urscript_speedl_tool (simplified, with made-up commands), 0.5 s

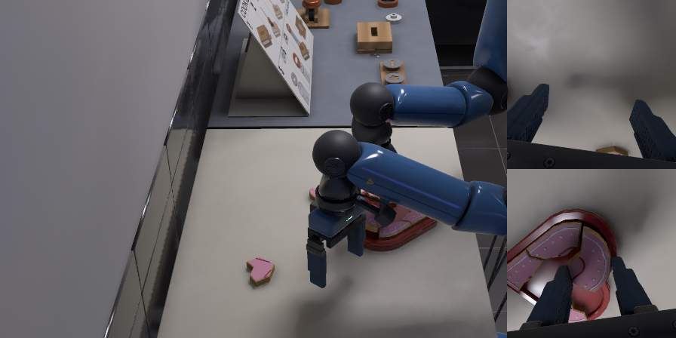R 162 959 1267, 0 100 0, -98 0 -19, 47. L 88 953 1108, 0 100 0, -67 0 -74, 94. Base. Camera 1014, -3 56 83, 100 6 0

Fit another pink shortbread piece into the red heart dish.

right: speedl(in_tool([0.001, -0.001, 0.033, 0.00, 0.00, 0.00]), a=5)
right: rq_move(135)
left: speedl(in_tool([0.000, 0.000, 0.000, 0.00, 0.00, 0.00]), a=5)
left: rq_move(1)
set_base([0.000, 0.000, 0.000])
